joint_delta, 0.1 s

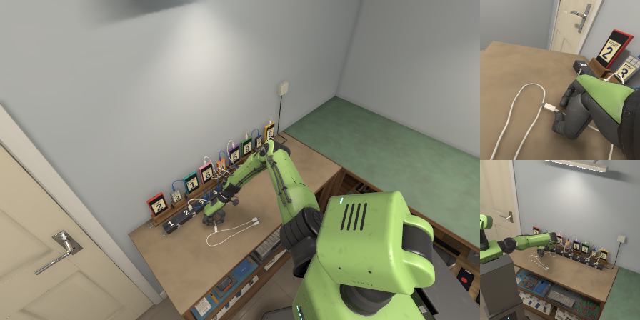R joints -54 81 79 25 90, 295 -517 3, 0 29 -96, 100 0 0, 5, tips 18 32 106, 18 62 108, 6 43 74, -10 40 66. Torso joints 778. Base. Camera 276 95 1041, -12 -69 -72, -98 20 -3

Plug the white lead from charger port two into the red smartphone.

R500493520458482501t500500500m500500500r500500500 B500500500
